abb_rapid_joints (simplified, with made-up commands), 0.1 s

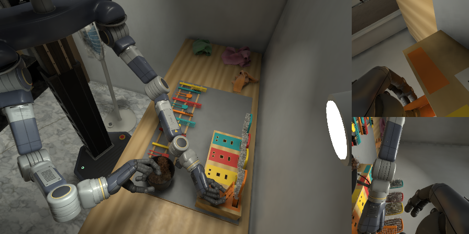R joints 28 47 -29 73 94 -74 -116, 625 -96 252, 72 51 -47, -37 86 35, 34, tips 15 22 124, 23 71 125, 6 71 125, -10 41 66, -21 39 60. L joints 0 54 -49 37 -39 -16 -4, 804 72 111, 86 45 -24, -45 89 4, 11, tips 15 -34 125, 20 -60 125, 4 -60 125, -10 -40 66, -22 -39 60. Torso joints 581. Base. Camera 815 -242 850, -40 49 -78, 75 66 4
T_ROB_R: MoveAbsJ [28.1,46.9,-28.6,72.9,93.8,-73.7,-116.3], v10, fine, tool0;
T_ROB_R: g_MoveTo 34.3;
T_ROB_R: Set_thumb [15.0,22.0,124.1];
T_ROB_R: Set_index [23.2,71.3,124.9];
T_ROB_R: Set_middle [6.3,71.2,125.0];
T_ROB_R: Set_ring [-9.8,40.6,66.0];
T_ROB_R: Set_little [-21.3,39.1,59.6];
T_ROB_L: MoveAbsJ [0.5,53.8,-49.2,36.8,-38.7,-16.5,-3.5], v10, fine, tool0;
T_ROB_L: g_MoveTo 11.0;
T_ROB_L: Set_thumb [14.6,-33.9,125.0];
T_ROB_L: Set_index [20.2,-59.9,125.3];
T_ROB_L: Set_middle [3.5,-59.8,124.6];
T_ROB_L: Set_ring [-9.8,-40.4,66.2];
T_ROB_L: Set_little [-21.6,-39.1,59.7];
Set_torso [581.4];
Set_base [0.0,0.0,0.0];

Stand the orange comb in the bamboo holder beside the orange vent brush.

T_ROB_R: Set_thumb [14.9,22.2,123.9];
T_ROB_R: Set_middle [6.3,71.2,125.1];
T_ROB_R: Set_ring [-9.9,40.8,65.4];
T_ROB_R: Set_little [-21.2,39.3,60.1];
T_ROB_L: MoveAbsJ [-0.4,53.6,-47.8,35.3,-42.5,-15.6,-0.8], v60, fine, tool0;
T_ROB_L: g_MoveTo 0.0;
T_ROB_L: Set_thumb [15.8,-50.1,120.1];
T_ROB_L: Set_index [19.8,-51.5,122.7];
T_ROB_L: Set_middle [3.9,-54.0,122.3];
T_ROB_L: Set_ring [-9.9,-40.4,66.2];
T_ROB_L: Set_little [-21.4,-39.1,59.7];
